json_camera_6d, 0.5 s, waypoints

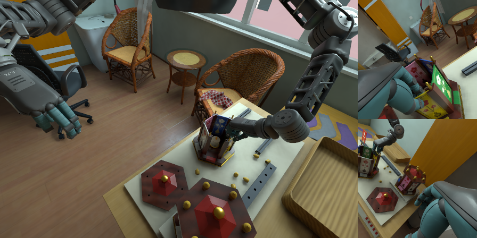R -269 12 365, -7 68 73, 88 39 -28, 63, tips 15 8 124, 23 86 125, 6 86 126, -10 40 66. L 217 74 635, -14 64 75, 69 61 -40, 0, tips 15 -39 124, 24 -52 126, 6 -53 125, -10 -43 56. Base. Camera 1438, 7 -68 -73
{"right": {"position": [-0.269, 0.012, 0.365], "rotation": [0.472, -0.617, 0.629, 0.879, 0.388, -0.278], "gripper": 0.063, "thumb": [0.015, 0.008, 0.124], "index": [0.023, 0.086, 0.125], "middle": [0.006, 0.086, 0.126], "ring": [-0.010, 0.040, 0.066]}, "left": {"position": [0.217, 0.074, 0.635], "rotation": [0.713, -0.464, 0.525, 0.687, 0.609, -0.396], "gripper": 0.000, "thumb": [0.015, -0.039, 0.124], "index": [0.024, -0.052, 0.126], "middle": [0.006, -0.053, 0.125], "ring": [-0.010, -0.043, 0.056]}, "base": [0.000, 0.000, 0.000]}

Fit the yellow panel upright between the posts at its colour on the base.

{"right": {"position": [-0.269, 0.012, 0.364], "rotation": [0.472, -0.617, 0.629, 0.879, 0.388, -0.278], "gripper": 0.062, "thumb": [0.014, 0.008, 0.124], "index": [0.023, 0.086, 0.125], "middle": [0.006, 0.086, 0.126], "ring": [-0.010, 0.040, 0.066]}, "left": {"position": [0.217, 0.074, 0.635], "rotation": [0.713, -0.464, 0.525, 0.688, 0.609, -0.396], "gripper": 0.020, "thumb": [0.015, -0.029, 0.124], "index": [0.025, -0.066, 0.125], "middle": [0.006, -0.064, 0.125], "ring": [-0.010, -0.042, 0.060]}, "base": [0.000, 0.000, 0.000]}
